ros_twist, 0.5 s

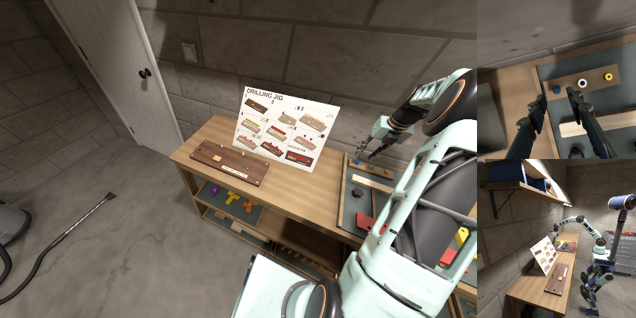R 663 -115 101, 17 0 -98, 0 -100 0, 41. Base. Camera -10 170 607, 59 30 -75, 45 -89 0

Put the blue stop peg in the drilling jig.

twist: {linear: {x: 0.006, y: -0.002, z: -0.030}, angular: {x: 0.02, y: 0.01, z: 0.00}}
gripper: {position: 0.041}
cmd_vel: {linear: {x: 0.000, y: 0.000}, angular: {z: 0.000}}
